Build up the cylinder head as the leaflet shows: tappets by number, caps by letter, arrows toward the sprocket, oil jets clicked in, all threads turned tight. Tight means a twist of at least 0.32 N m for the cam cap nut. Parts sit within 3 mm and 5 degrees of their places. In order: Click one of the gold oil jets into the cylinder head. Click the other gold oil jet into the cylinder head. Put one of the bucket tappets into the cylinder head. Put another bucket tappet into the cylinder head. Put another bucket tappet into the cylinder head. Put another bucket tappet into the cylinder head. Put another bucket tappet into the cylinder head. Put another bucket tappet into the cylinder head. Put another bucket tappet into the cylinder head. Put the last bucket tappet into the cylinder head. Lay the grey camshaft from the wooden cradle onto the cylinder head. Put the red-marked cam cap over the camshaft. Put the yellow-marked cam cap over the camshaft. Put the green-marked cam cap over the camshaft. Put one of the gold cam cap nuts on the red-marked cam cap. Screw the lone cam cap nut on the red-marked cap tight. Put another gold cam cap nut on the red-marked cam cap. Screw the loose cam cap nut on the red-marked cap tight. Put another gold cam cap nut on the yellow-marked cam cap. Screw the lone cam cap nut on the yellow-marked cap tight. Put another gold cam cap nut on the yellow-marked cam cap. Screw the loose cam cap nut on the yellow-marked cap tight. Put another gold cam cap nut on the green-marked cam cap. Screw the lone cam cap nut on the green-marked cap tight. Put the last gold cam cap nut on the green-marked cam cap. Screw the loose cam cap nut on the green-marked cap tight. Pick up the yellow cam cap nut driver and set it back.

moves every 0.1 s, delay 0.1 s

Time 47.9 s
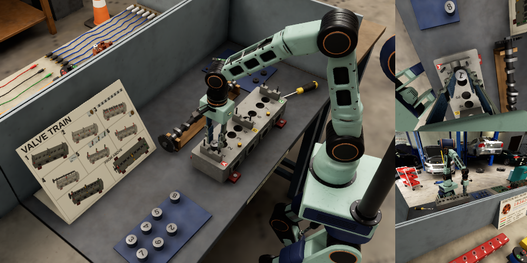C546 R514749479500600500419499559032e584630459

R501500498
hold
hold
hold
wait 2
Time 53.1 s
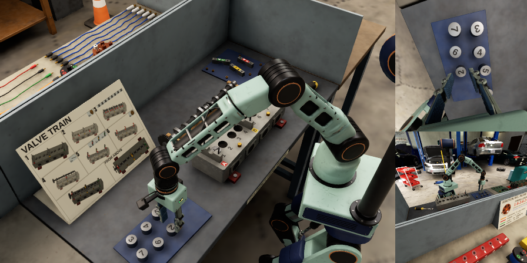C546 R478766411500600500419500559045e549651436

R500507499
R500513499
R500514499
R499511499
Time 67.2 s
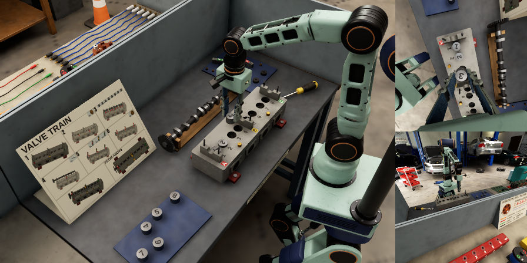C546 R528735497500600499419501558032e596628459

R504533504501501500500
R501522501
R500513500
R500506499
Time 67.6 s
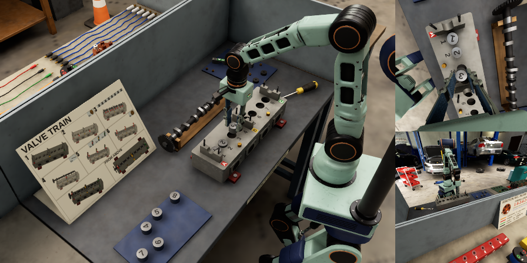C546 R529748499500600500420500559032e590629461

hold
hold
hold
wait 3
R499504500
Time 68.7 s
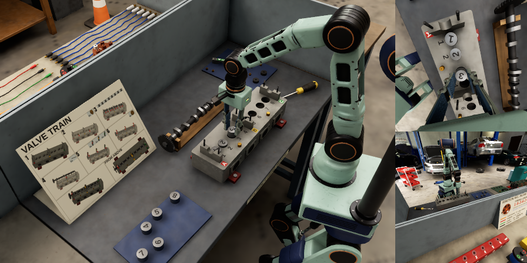C546 R528752499500600500420500559032e587630462

R500507500
R500507500
R501506500
hold
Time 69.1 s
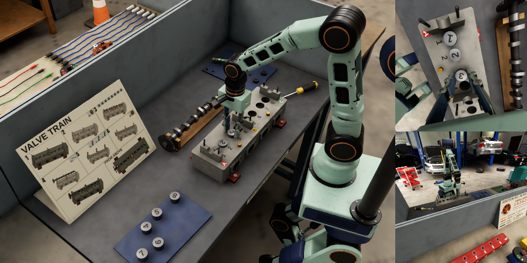C546 R528755499500600500419500559032e586630463

R500500500
hold
hold
R500500500500500500513
hold
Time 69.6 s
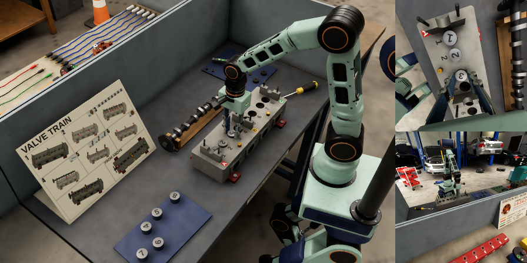C546 R528756499500600500420500559033e586630463

hold
hold
hold
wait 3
R500492500
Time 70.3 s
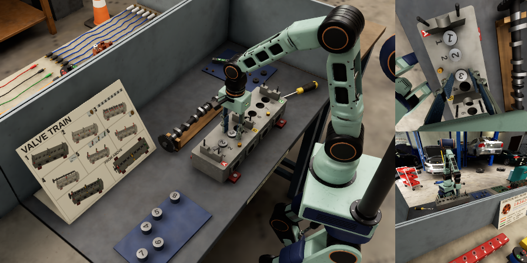C546 R528756499500600500420500559046e586630463

R499482500
R496473497
R490468492
R478475482
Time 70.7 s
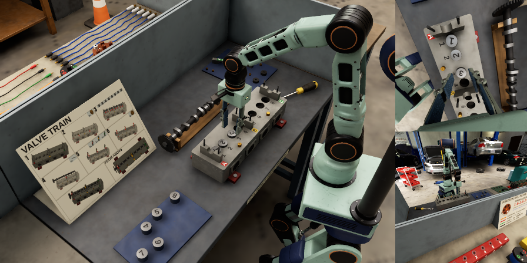C546 R527745497500600500420500559045e591629460

R467485473
R462497468
R461503466
R462506467
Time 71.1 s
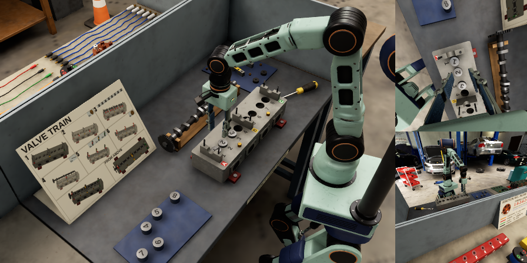C546 R511741484500600500420500560046e584630459

R461506467
R462505467
R463505465
R464505465
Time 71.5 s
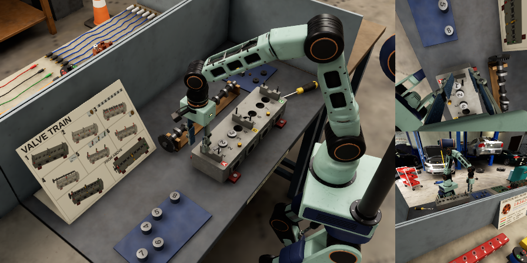C546 R495744468501600500420500559045e572634456

R464506464
R466506463
R468506461
R469506460
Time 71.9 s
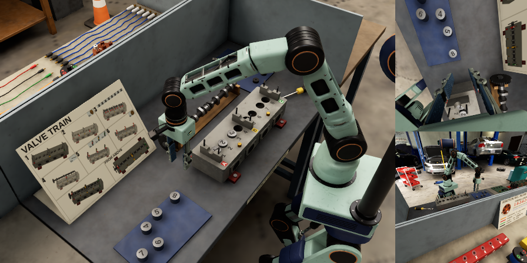C546 R480746451500600500420500559045e560641451

R471506458
R472506457
R474506456
R476507456
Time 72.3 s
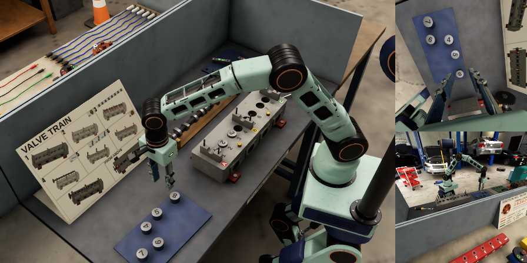C546 R468749432500600500420500559046e550649443

R477508456
R478515459
R482524466500500500500
R489530479
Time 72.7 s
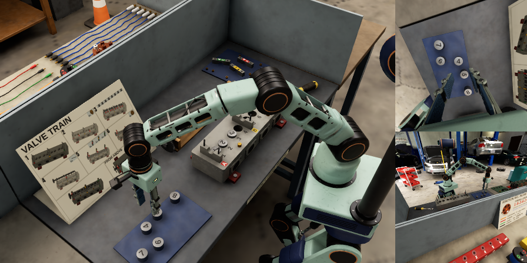C546 R459757413501600500420501559045e540661434

R495530491
R498522498
R499514499
R500506500
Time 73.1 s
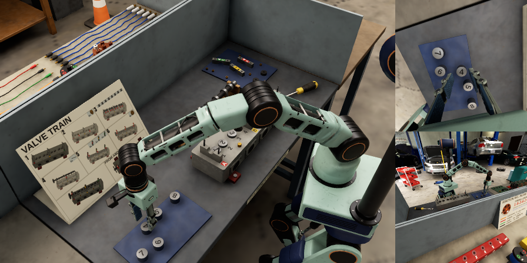C546 R458765411501600500420501560045e537665432

hold
hold
hold
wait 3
R500507500e498502503
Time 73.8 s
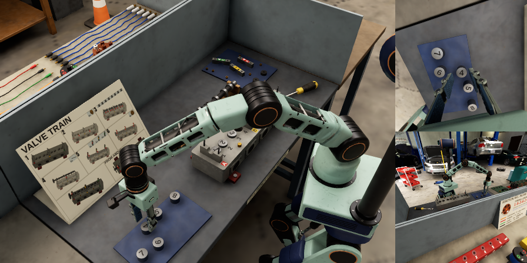C546 R458766411500600500420500559046e537665432

R500514501e496505503
R500515501
R500510501
R500506500
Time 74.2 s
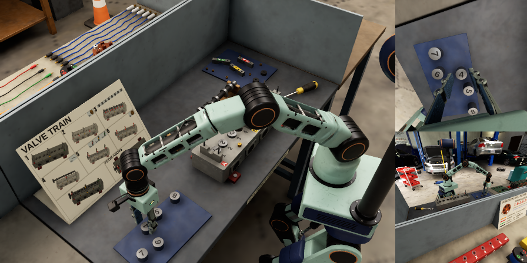C546 R458771411501600500420501559045e536667433

hold
R500500500
R500499500500500501478
hold
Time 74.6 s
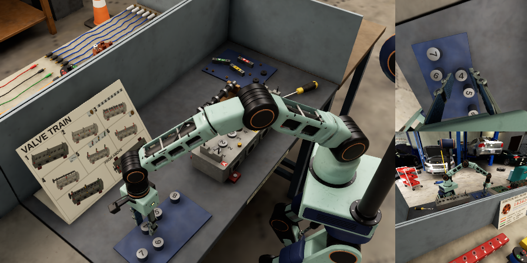C546 R458772412500600500420500559045e536667433

hold
hold
hold
hold
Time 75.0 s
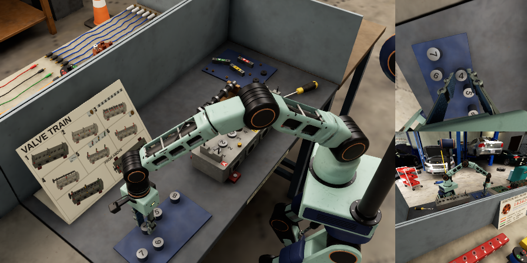C546 R458772412500600500420500559032e536667433

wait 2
R500491501
R501480501
R502466505
R505458510
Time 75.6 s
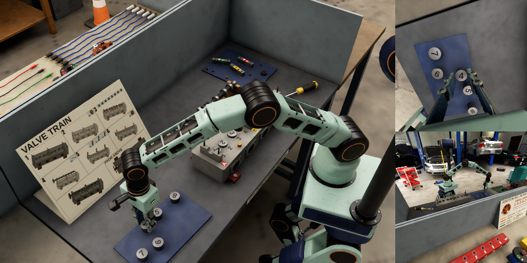C546 R459766412499600500420500559032e539663434

R510457519
R515462527
R518470535
R520478540
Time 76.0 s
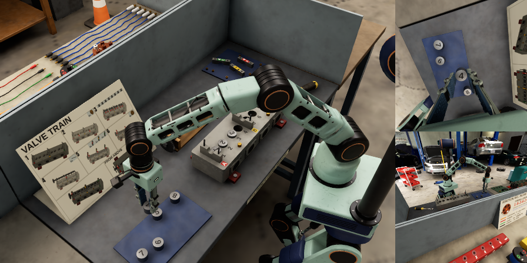C546 R463748422499600500420499559032e547652440

R522483542
R524485543
R525487543
R526487542
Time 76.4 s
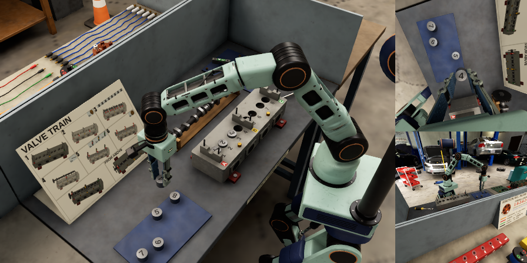C546 R473741441499600500420499559032e558642448

R528487540
R529488539
R531488539
R532488537
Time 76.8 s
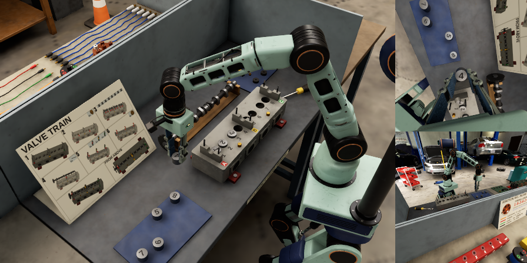C546 R487735461499600500420499560032e569636454

R534488536
R535489535
R536489535
R537489534
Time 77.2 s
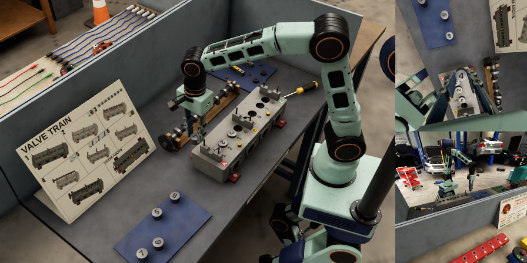C546 R500731476499600500420499559032e582631457

R538489532
R538489532500500499500
R538491532
R539495533
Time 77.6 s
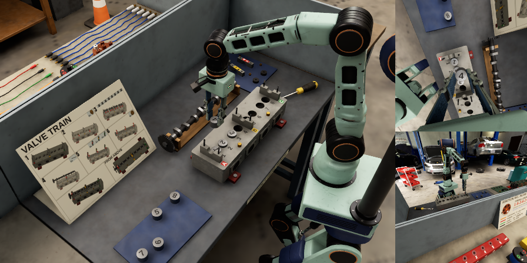C546 R516726491499600500420500559032e594628458

R537505531
R534516529
R527529523
R519539516
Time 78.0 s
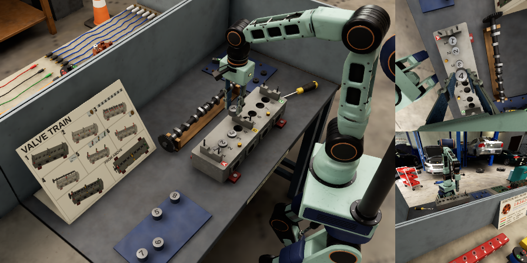C546 R533732506500600499420500559032e598628459

R510539508
R504533503
R501523500
R500513500
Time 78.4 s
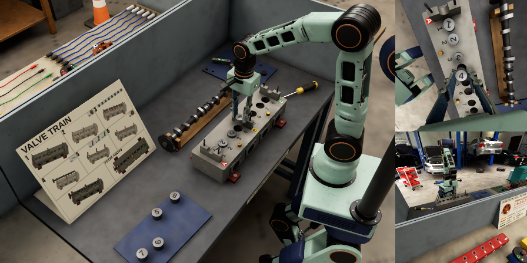C546 R535746508500600500420500559032e592629462

R501506500
hold
hold
hold
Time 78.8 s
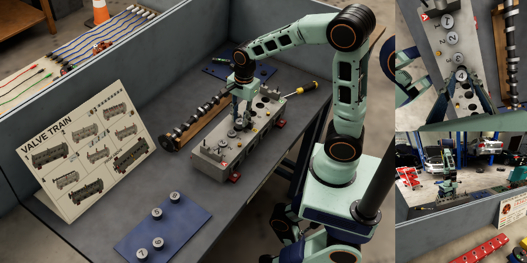C546 R536749508500600500420500559032e591629462

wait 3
R498504499
R497508499
R497509500
R499508500
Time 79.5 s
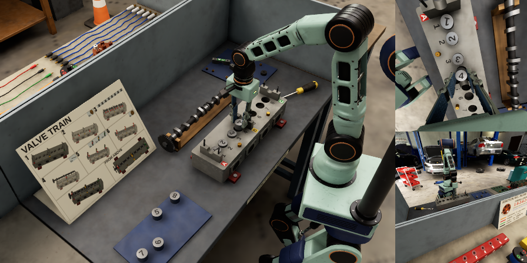C546 R535751508500600500420500559032e589629463

R500508500
R500507500
R500507500
R500506500
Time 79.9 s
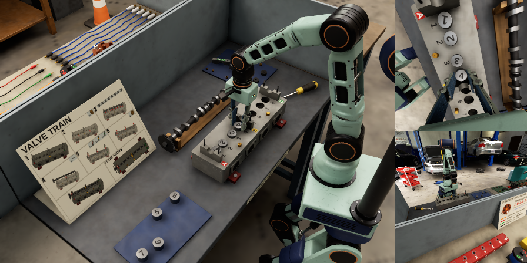C546 R535754508500600500420500559032e587630464

R500503500
hold
hold
R500500500500500500513
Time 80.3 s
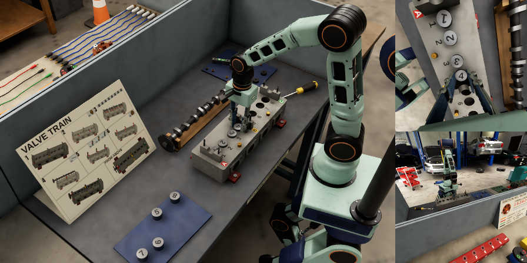C546 R535755508500600500420500559032e586630464

hold
hold
hold
hold
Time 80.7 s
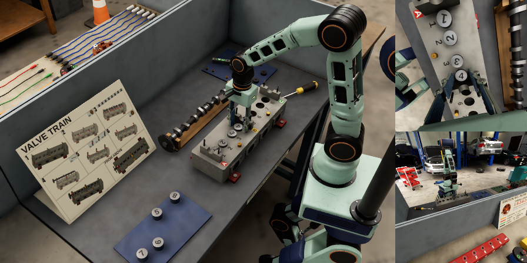C546 R535755508500600500420500559046e586630464

hold
R500491500
R499481500
R498469497
R494463493
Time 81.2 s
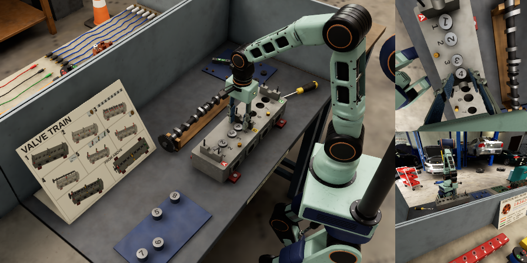C546 R534747507500600500420500559046e591629462

R485462484
R477466474
R470479466
R467492463
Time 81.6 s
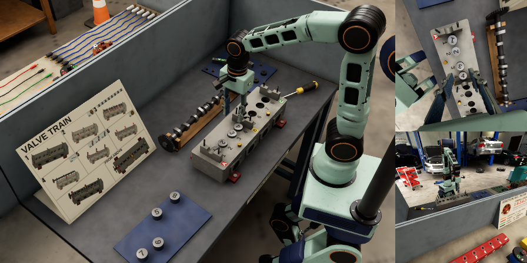C546 R526733497500600501420499559046e596628458

R464500460
R465503460
R465504460
R465503460
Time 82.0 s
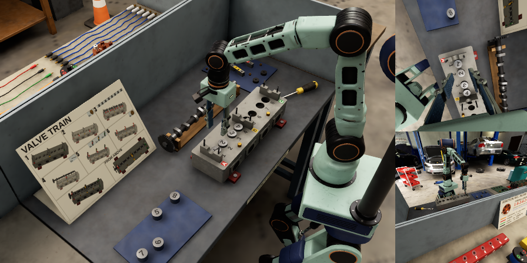C546 R508734476501600500420500560046e587629457

R465503460
R465503460
R465503460
R465503461
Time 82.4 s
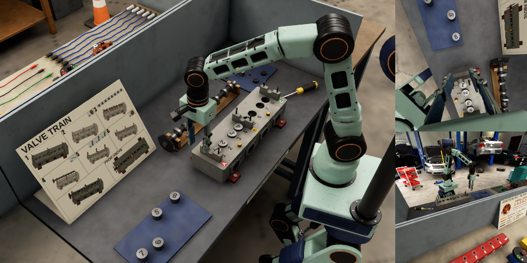C546 R495735460501600500420500560046e576633454

R464504460
R465504461
R466506461
R465509461
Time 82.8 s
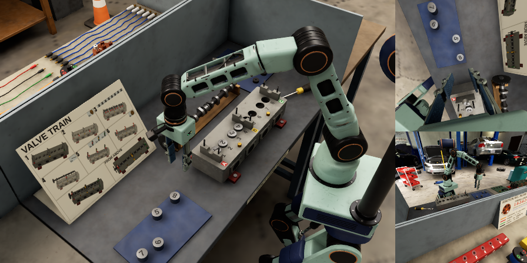C546 R480737442500600500420500560046e563639448

R468518464
R471527467
R477537474
R484543483e477521494
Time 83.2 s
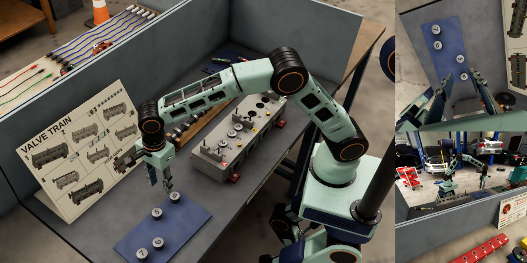C546 R468748427501600500420501559046e549650441

R492543491e482517498
R497537497
R500525500
R500515501
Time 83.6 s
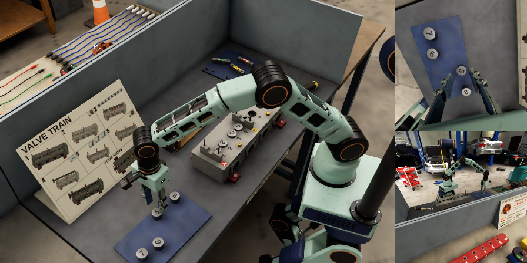C546 R465764424500600500420500559046e543656440

R500507501
R500502500
hold
hold
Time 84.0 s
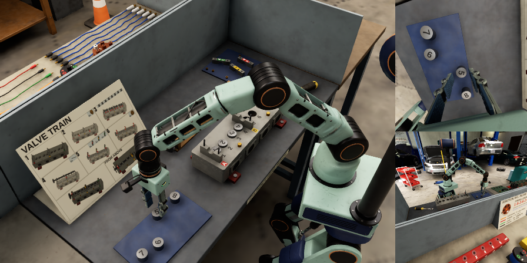C546 R465766424500600500420500559046e542657440

hold
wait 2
R500507501
R500514501
R500515500
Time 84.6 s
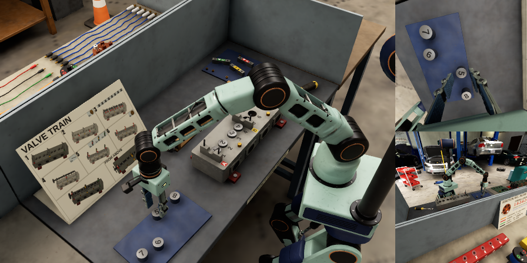C546 R466769425500600500420500559046e541658440

R500510500
R500506500
hold
R500500500
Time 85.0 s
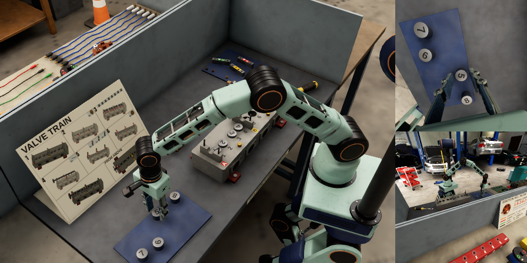C546 R465772425500600500420500559046e540659440

R500499500500500500478
hold
hold
hold
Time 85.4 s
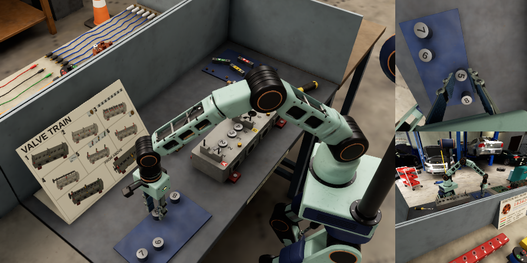C546 R465772425500600500420500559033e540659440

hold
hold
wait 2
R500491500
R501479501
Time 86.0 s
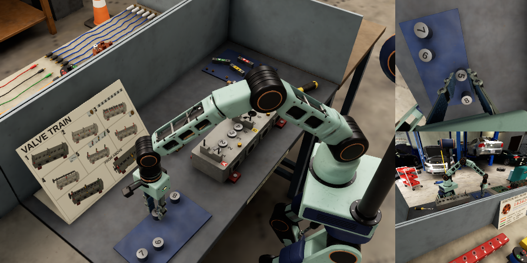C546 R465771425500600500420500559032e541658440

R502465502
R504457504
R507452509
R512454515
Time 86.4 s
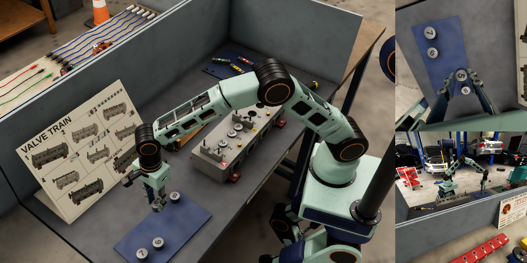C546 R467755426499600500420500559032e548651442

R517457521
R522463525
R526471529
R530477534
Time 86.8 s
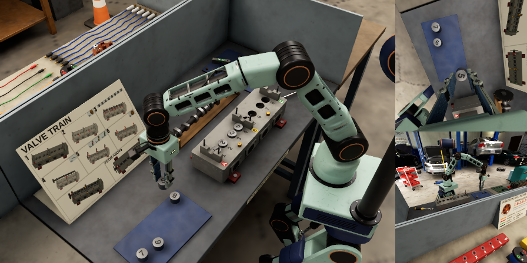C546 R475737436499600499420500559032e560641447

R532484536
R533490538
R534494538
R534497538
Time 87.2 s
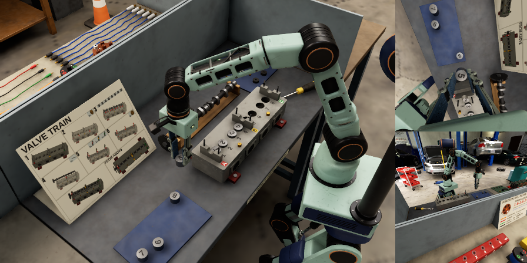C546 R489731453499600499420500559032e574633453

R533498538
R534498539
R535498539
R535498539
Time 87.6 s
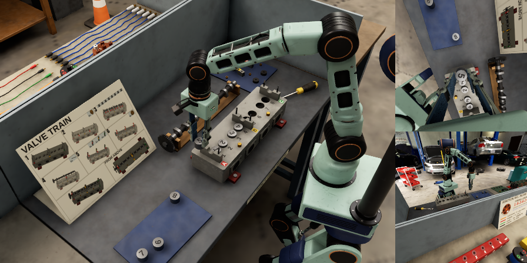C546 R503730470499600500420500559032e586630456

R533498538
R533498538
R534498540
R534498539
